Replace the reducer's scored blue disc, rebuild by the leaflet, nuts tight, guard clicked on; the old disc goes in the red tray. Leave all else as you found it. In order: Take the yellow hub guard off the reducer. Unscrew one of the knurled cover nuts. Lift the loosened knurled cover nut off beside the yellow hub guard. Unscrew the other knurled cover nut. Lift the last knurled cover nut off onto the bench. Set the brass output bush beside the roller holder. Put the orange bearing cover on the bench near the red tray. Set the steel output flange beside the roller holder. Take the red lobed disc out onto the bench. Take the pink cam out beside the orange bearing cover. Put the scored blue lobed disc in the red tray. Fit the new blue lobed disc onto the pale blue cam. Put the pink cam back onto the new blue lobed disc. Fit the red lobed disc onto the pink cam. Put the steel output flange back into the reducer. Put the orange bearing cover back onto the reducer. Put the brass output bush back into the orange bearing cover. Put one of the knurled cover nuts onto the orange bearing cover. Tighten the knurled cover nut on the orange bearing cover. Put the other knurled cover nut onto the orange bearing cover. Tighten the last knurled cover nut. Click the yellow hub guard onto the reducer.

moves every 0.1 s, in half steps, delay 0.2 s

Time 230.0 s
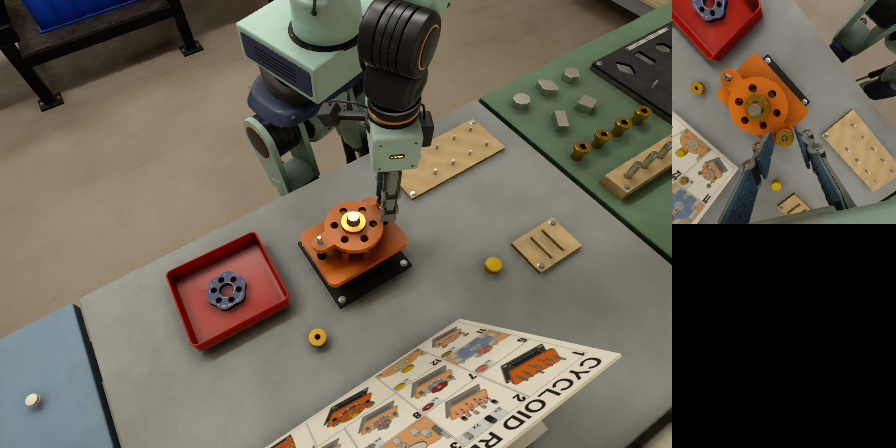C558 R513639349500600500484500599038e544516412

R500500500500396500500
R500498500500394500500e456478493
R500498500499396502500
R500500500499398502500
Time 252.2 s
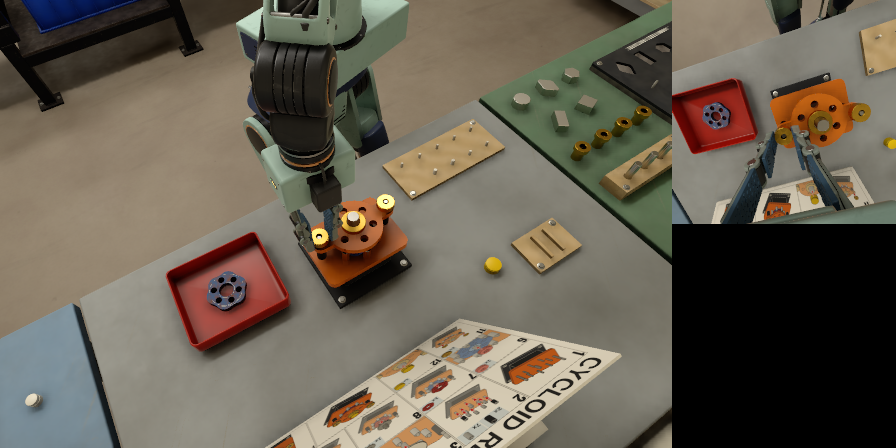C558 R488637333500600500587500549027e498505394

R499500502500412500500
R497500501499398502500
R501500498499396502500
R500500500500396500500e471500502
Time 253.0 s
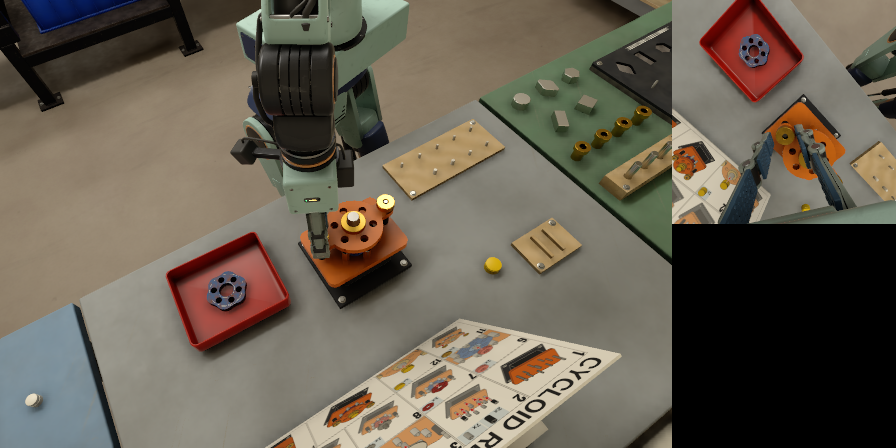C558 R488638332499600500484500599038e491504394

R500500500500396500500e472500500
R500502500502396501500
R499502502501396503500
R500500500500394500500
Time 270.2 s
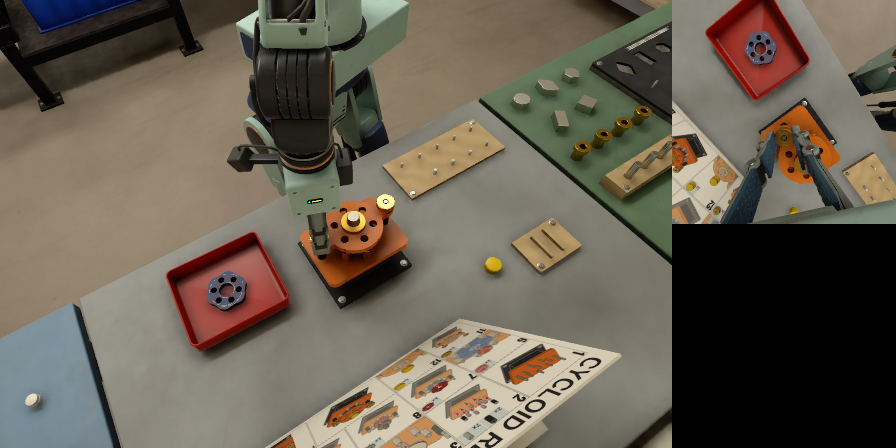C558 R487639333500600501503499600027e493505393

R505498496497606498500e520500502
R505498496497604498500
R505498496498606499500
R506498494498598499500
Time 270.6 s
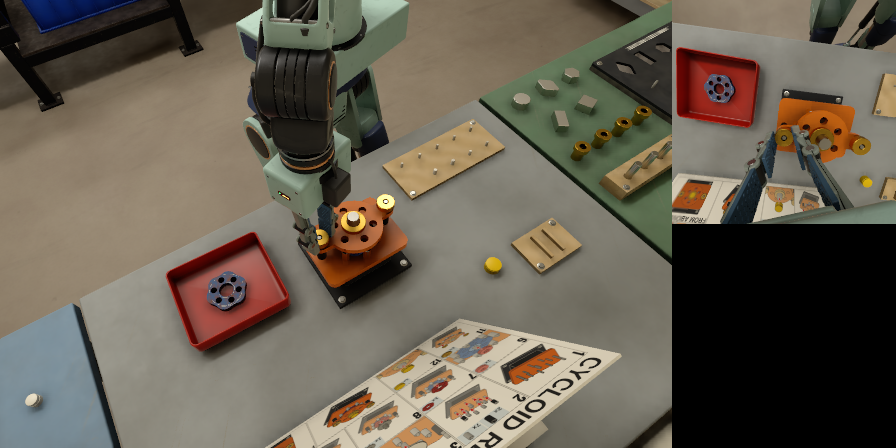C558 R487639333500600501567499574027e497505393

R506498494498560499500
R505498496498522499500
hold
hold
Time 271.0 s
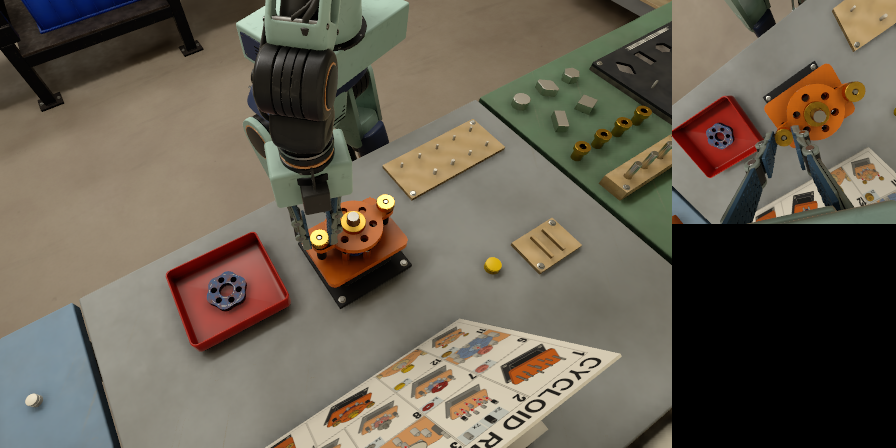C558 R487639333500600501598500519027e501506393

R505498496498492499511
R505498496498478499500
R505500496500444500500e480498502
R500500500499412502500
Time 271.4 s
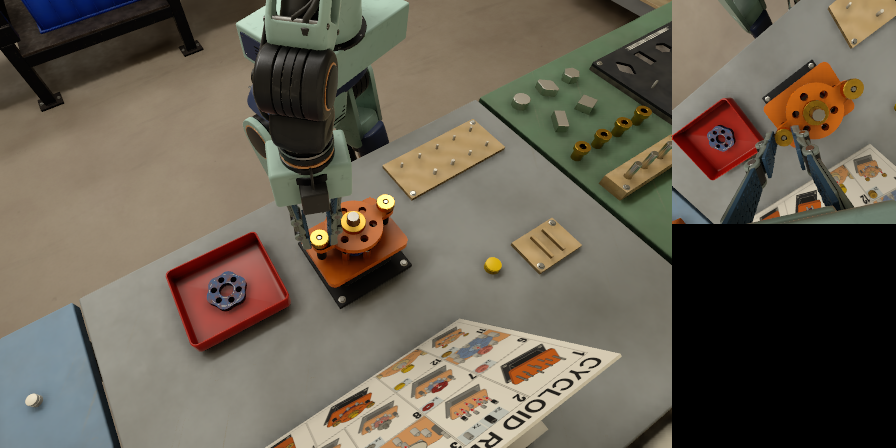C558 R487639333500600500598500519029e502506393

R497498501500398500500
R500500500500394500500
R501502498500394500500
R500500500500396500500
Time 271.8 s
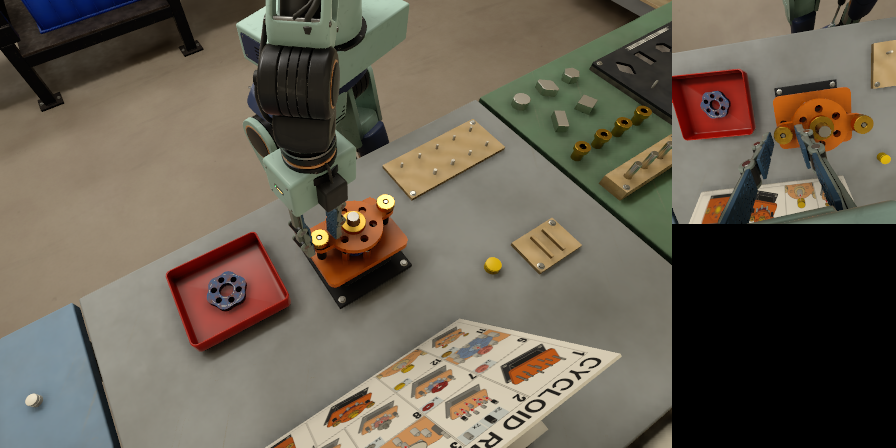C558 R488638333500600500571500570039e497505394

R500498500499396502500
R499500502501396503500e472498500
R499500502502394501500
R498500499502394501500
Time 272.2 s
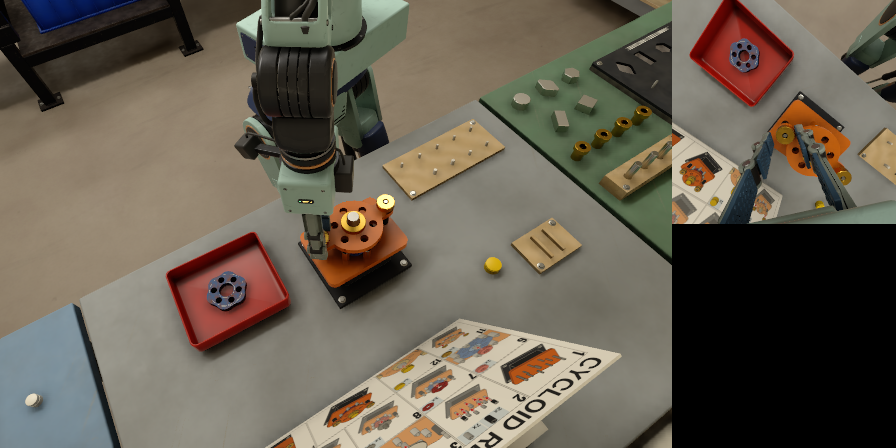C558 R488638332500600500489500599039e491505394

R500502500500396500500
R500502500500394500500
R500500500502396501500
R500500500502396501500
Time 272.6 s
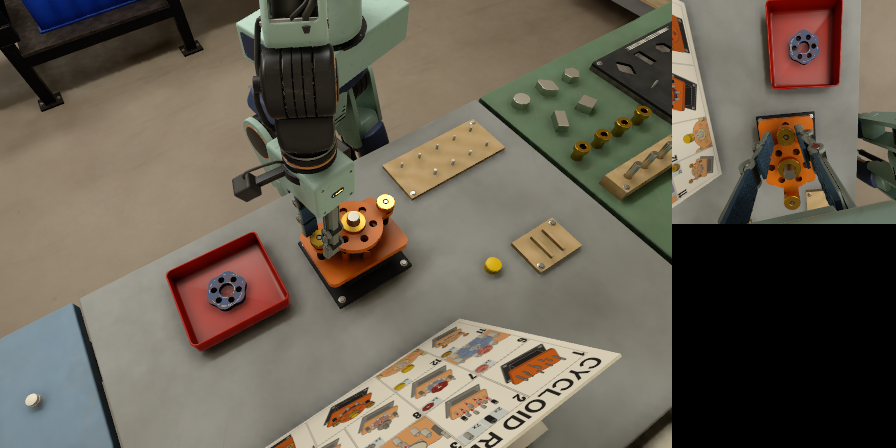C558 R488638332500600500427500568039e487505394

R500500500500394500500
R500500500500394500500e468504503
R500500500501396503500
R500500500502396501500
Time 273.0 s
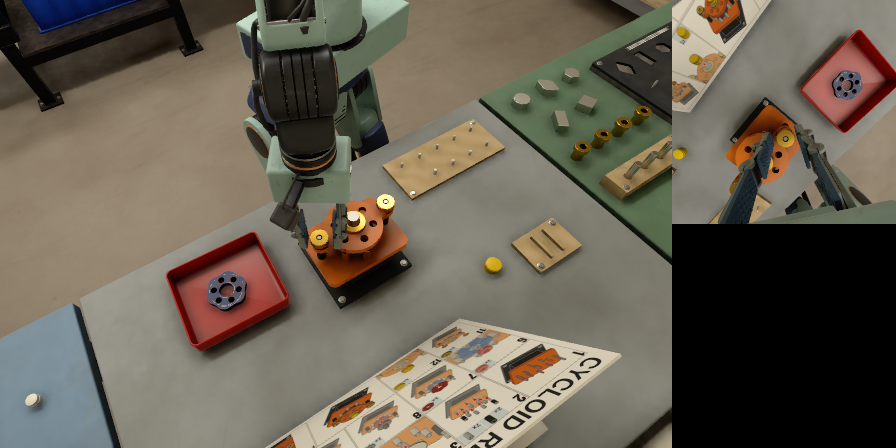C558 R488639332500600500400500494039e482505394

R500500500502394501500
R497500501500396500500
R499500502500396500500e465506501
R500500500500396500500
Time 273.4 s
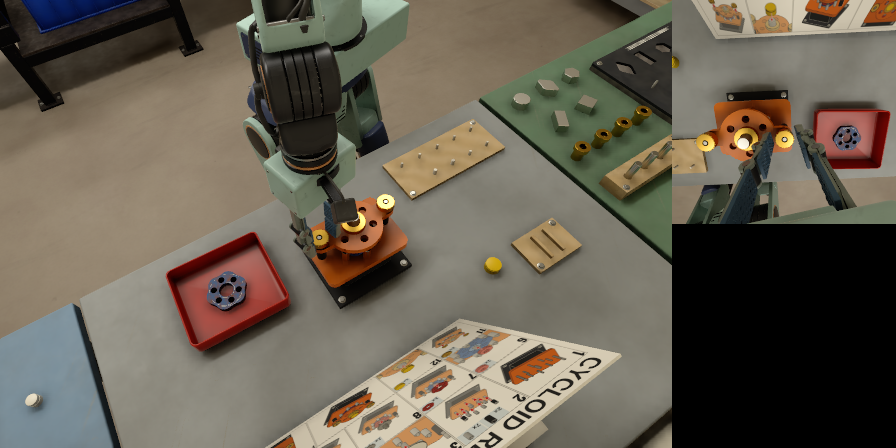C558 R488638332499600500436500424039e476506394

R500502500502394501500
R500502500502394501500
R500500500500394500500
R500500500500394500500
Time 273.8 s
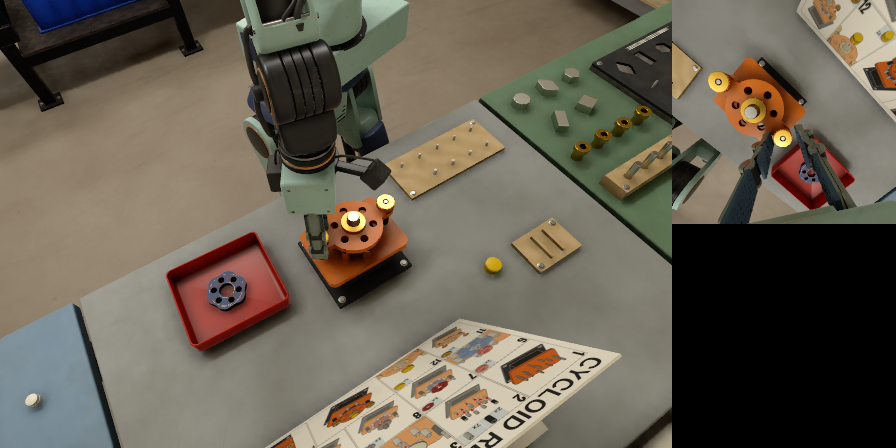C558 R488638332500600500520500402039e467508393

R499500502502396501500e459518499
R500502500502404501500
R500502500500440500500
hold
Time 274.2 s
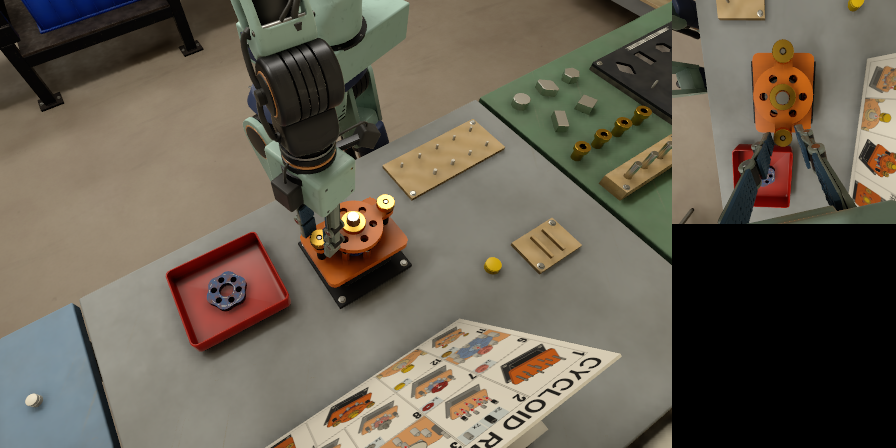C558 R488638333500600500579500439039e461511393

R502500501500498500500
hold
R498500499500502500462
R500500500500508500500
